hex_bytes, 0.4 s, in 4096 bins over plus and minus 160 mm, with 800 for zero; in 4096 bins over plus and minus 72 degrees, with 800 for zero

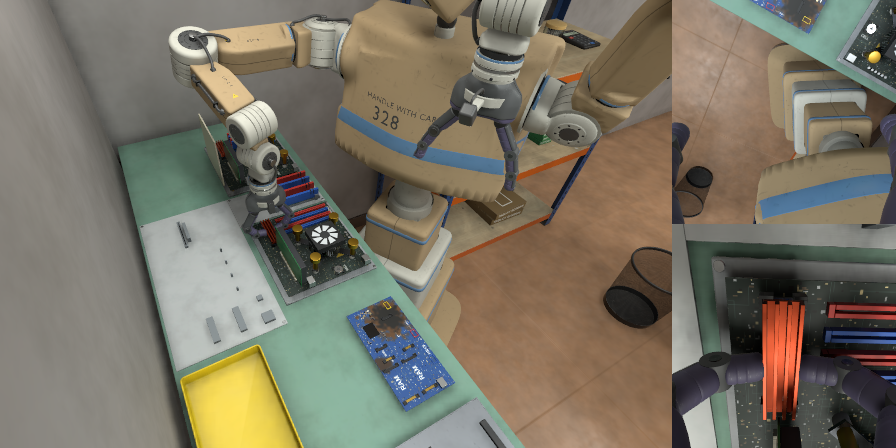R -138 706 665, 3 100 1, 88 -3 47, 16, tips 0 -18 129, 0 14 130. L 214 367 501, 0 100 0, -85 0 53, 126, tips 0 75 146, 0 -74 147. Base. Camera 719, 2 71 71, 100 -3 0

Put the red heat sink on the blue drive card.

8008017F9800800800C0180078581A8008B68207FD8017FF800800800000800800800800800800800800800
